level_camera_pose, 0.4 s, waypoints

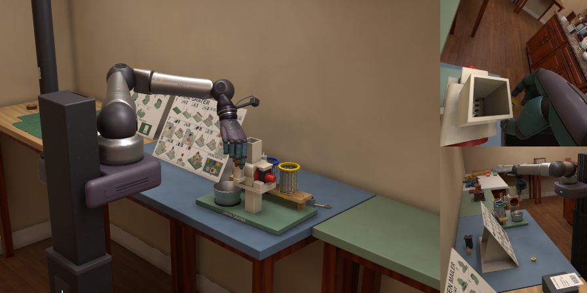R 57 668 1798, 0 100 -1, 30 -1 -95, 28, tips 15 17 124, 15 77 126, 7 43 73, -10 41 64, -21 40 59. Base. Camera 1759, 0 32 95, 100 0 0
R514667699500600499530499405028t500500500i500500500m500500500r500500500l500500500 B500500500

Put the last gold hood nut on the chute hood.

R514661700500600500531500405029t499500500r500499502
